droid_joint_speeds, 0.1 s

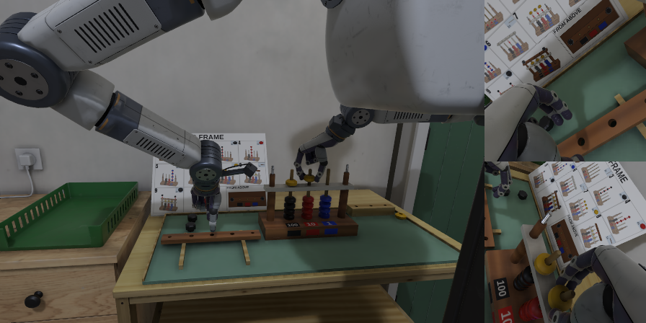R joints 55 33 -86 112 34 -57 41, 452 0 181, 0 0 -100, 70 71 0, 27, tips 15 25 124, 24 67 125, 6 67 125, -10 43 56, -22 42 51. L joints 34 66 -87 115 -1 -49 90, 401 287 75, 0 0 -100, -100 -1 0, 46, tips 15 -16 124, 23 -77 125, 6 -77 125, -10 -41 66, -21 -39 60. Torso joints 876. Base. Camera -254 295 411, 96 -13 -25, -13 -99 2

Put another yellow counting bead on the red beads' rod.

[-0.03, -0.02, -0.05, -0.06, -0.07, 0.06, 0.03, 0.87, 0.000, -0.051, 0.010, 0.001, 0.035, 0.005, 0.000, 0.025, 0.005, 0.000, 0.000, 0.000, 0.000, 0.000, 0.000, -0.02, -0.01, 0.00, -0.02, -0.02, 0.01, 0.02, 0.52, 0.000, 0.000, 0.000, 0.000, 0.000, 0.000, 0.000, 0.000, 0.000, 0.000, 0.000, 0.000, 0.000, 0.000, 0.000, 0.010, 0.000, 0.000, 0.00]
